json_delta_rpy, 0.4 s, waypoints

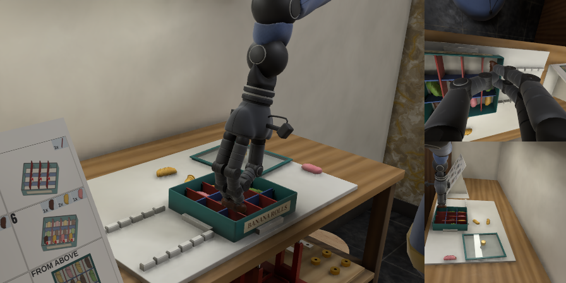R 553 7 100, -1 26 -97, -3 97 26, 0, tips 0 -3 173, 15 4 176, -15 4 176. Base. Camera -30 718 533, 63 -69 -34, -72 -69 5

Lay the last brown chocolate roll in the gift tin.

{"arm": {"position": {"x": -1.2, "y": 0.0, "z": -40.7}, "rotation": {"roll": 0.1, "pitch": 0.0, "yaw": 0.5}, "thumb": {"thumb_x": 0.0, "thumb_y": 6.6, "thumb_z": -3.1}, "index": {"index_x": 0.0, "index_y": -5.2, "index_z": -2.5}, "middle": {"middle_x": 0.0, "middle_y": -6.3, "middle_z": -2.8}}}
